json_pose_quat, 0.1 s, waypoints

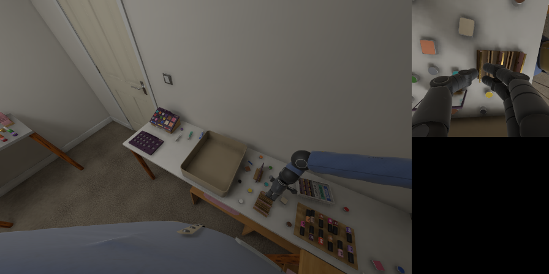R 539 -270 81, 0 -1 -100, -95 33 -1, 8, tips 0 -16 176, 15 14 178, -15 14 178. Base. Camera 131 19 967, 61 21 -76, 33 -95 0
{"arm": {"position": [0.539, -0.270, 0.081], "rotation": [0.000, -0.580, 0.814, -0.004], "gripper": 0.008, "thumb": [0.000, -0.016, 0.176], "index": [0.015, 0.014, 0.178], "middle": [-0.015, 0.014, 0.178]}, "base": [0.000, 0.000, 0.000]}

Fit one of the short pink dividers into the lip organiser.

{"arm": {"position": [0.540, -0.269, 0.078], "rotation": [0.000, -0.576, 0.817, -0.003]}}
